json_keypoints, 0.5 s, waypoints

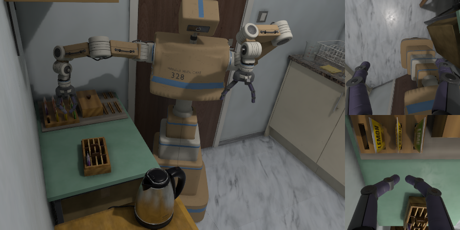R 247 -623 118, 6 3 -100, -40 92 0, 10, tips 0 -13 146, 0 13 147. L 352 209 339, 0 0 -100, 0 -100 0, 126, tips 0 75 146, 0 -74 147. Base. Camera 1469 -153 937, -84 5 -54, 0 99 10
{"right": {"points": [239.1, -626.1, 237.3, 252.6, -636.2, 117.6, 240.8, -608.9, 117.7], "thumb": [0.0, -13.4, 146.2], "index": [0.0, 13.0, 146.8]}, "left": {"points": [352.3, 208.5, 458.8, 352.0, 135.5, 338.7, 352.0, 281.6, 338.8], "thumb": [0.0, 74.6, 146.0], "index": [0.0, -74.0, 146.6]}, "base": [0.0, 0.0, 0.000]}

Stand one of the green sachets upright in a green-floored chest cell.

{"right": {"points": [112.2, -696.4, 237.1, 118.3, -709.6, 117.1, 105.8, -683.1, 117.1], "index": [0.0, 13.0, 146.9]}, "left": {"points": [352.3, 208.6, 458.7, 351.9, 135.6, 338.7, 351.9, 281.7, 338.7]}, "base": [-0.1, -0.1, 0.000]}
